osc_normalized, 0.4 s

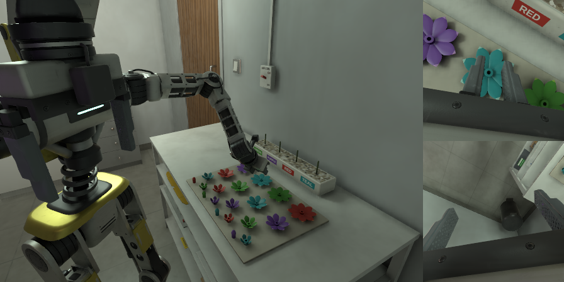R 349 -203 450, 0 0 -100, 0 100 0, 110. L 443 458 66, 26 62 -74, 92 -39 0, 25. Base. Camera 583 -373 583, -37 83 -41, 92 38 -5

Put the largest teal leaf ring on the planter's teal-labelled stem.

[0.000, 0.000, 0.000, 0.000, 0.000, 0.000, -1.00, -0.001, 0.003, -0.053, 0.000, 0.000, 0.000, 0.55, 0.000, 0.000, 0.000]
